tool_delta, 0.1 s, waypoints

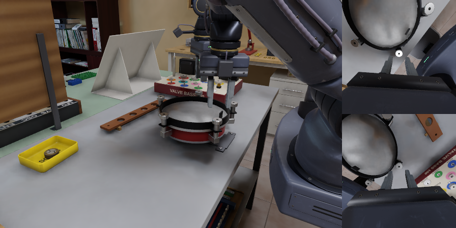R 106 214 808, 0 100 0, -28 0 96, 34. L 125 218 571, 0 100 1, 100 0 -5, 34. Base. Camera 369, 0 40 91, 100 -1 0

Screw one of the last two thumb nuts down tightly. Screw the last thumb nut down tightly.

R488499475500501487540 L491500476500500487540 B500500500
